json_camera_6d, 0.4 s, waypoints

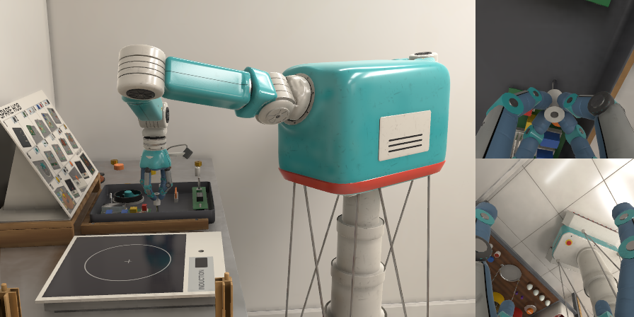R 353 -77 1863, 0 97 23, 24 22 -95, 126, tips 0 -73 123, 72 0 123, 0 72 123, -72 0 123. L -215 96 1388, 0 97 24, 91 10 -40, 12, tips 0 13 122, 13 0 123, 0 -13 123, -12 0 123. Base. Camera 1296, 0 -97 -24
{"right": {"position": [0.353, -0.077, 1.863], "rotation": [0.971, -0.057, 0.231, 0.238, 0.222, -0.946], "gripper": 0.126, "thumb": [0.000, -0.073, 0.123], "index": [0.072, 0.000, 0.123], "middle": [0.000, 0.072, 0.123], "ring": [-0.072, 0.000, 0.123]}, "left": {"position": [-0.215, 0.096, 1.388], "rotation": [0.416, -0.215, 0.884, 0.909, 0.101, -0.403], "gripper": 0.012, "thumb": [0.000, 0.013, 0.122], "index": [0.013, 0.000, 0.123], "middle": [0.000, -0.013, 0.123], "ring": [-0.012, 0.000, 0.123]}, "base": [0.000, 0.000, 0.000]}

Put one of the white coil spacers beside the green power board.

{"right": {"position": [0.352, -0.077, 1.863], "rotation": [0.971, -0.057, 0.231, 0.238, 0.221, -0.946], "gripper": 0.126, "thumb": [0.000, -0.073, 0.123], "index": [0.072, 0.000, 0.123], "middle": [0.000, 0.072, 0.123], "ring": [-0.072, 0.000, 0.123]}, "left": {"position": [-0.215, 0.124, 1.395], "rotation": [0.416, -0.215, 0.883, 0.909, 0.102, -0.404], "gripper": 0.000, "thumb": [0.000, 0.000, 0.115], "index": [-0.006, 0.001, 0.111], "middle": [0.001, 0.005, 0.112], "ring": [0.006, 0.001, 0.112]}, "base": [0.000, 0.000, 0.000]}
